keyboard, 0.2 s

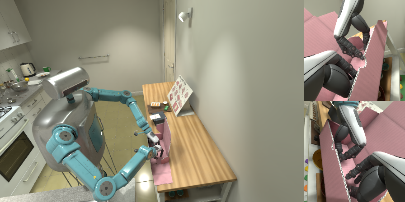R -17 882 697, 6 99 12, 62 -13 77, 13, tips 10 32 121, 27 57 127, -1 64 129. L -28 896 777, 9 99 -13, -78 15 61, 0, tips 15 -48 117, 25 -51 126, 4 -44 122. Base. Camera 911, -3 52 85, 100 6 0

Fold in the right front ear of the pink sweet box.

R> d1 r23 s6 z37 thumb 2 -5 1 index -1 7 -1 middle 1 5 -1
